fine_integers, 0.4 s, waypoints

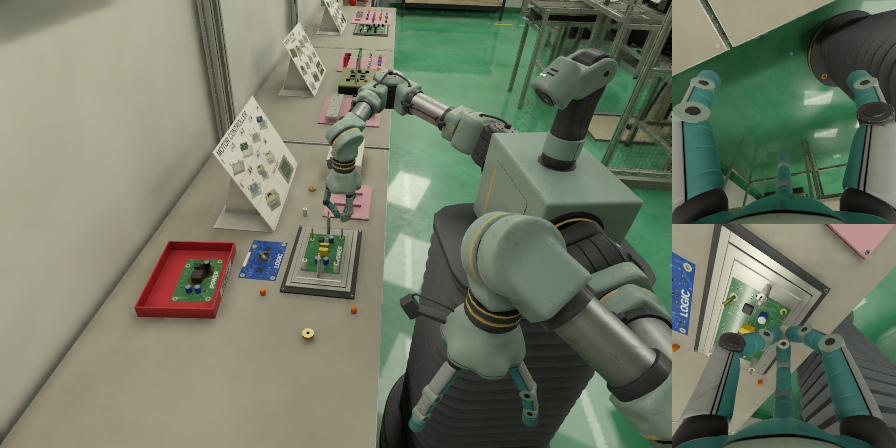R 412 -263 115, 0 -1 -100, -99 17 0, 7, tips 0 -12 145, 9 5 146, -11 6 146. L 299 397 311, 0 0 -100, 0 -100 0, 142, tips 0 82 147, 71 -41 147, -71 -41 147. Base. Camera 492 703 823, -5 -79 -61, -100 5 1
41249,-26278,11479,20184,-24001,57,743,0,-1160,14543,924,540,14606,-1140,592,14607,29910,39721,31053,31396,1,-36,14210,0,8201,14657,7109,-4103,14653,-7106,-4107,14654,0,0,0

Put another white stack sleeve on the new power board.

41235,-26319,9424,20211,-24031,-2,0,0,-460,14143,-276,140,13906,60,-108,13907,29908,39615,31102,31399,4,-34,14210,0,8202,14656,7111,-4104,14652,-7107,-4108,14653,1,1,-4
